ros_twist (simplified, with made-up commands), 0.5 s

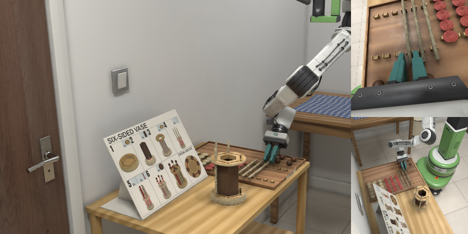R 607 237 33, 5 74 -67, 100 -6 0, 17. Base. Camera -40 2018 774, 50 -82 -28, -86 -51 -3

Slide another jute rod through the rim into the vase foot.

twist: {linear: {x: 0.002, y: 0.007, z: -0.009}, angular: {x: 0.00, y: 0.00, z: 0.00}}
gripper: {position: 0.013}
cmd_vel: {linear: {x: 0.000, y: 0.000}, angular: {z: 0.000}}
